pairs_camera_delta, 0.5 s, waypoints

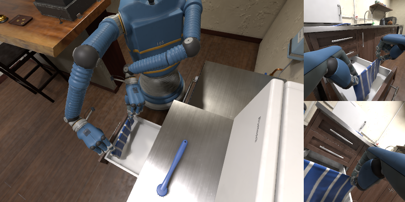R -250 298 908, 51 71 49, 55 17 -82, 0, tips 27 62 196, 30 87 198, 11 72 101, -19 69 90. L -143 102 1007, -16 85 51, -53 -51 68, 0, tips 27 -59 198, 31 -83 200, 11 -72 101, -19 -69 90. Camera 1109, -11 -50 -86

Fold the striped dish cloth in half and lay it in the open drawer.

R: position x=+9 y=+20 z=+28 rotation rx=+2.9 ry=-6.5 rz=-1.5 thumb thumb_x=+0 thumb_y=+1 thumb_z=+0 index index_x=+0 index_y=-2 index_z=+0 middle middle_x=+0 middle_y=+0 middle_z=+0 ring ring_x=+0 ring_y=+0 ring_z=+0 | L: position x=+9 y=+20 z=+28 rotation rx=+3.6 ry=+2.0 rz=-4.0 thumb thumb_x=+1 thumb_y=-10 thumb_z=-3 index index_x=+1 index_y=+10 index_z=-4 middle middle_x=+0 middle_y=+0 middle_z=+0 ring ring_x=+0 ring_y=+0 ring_z=+0
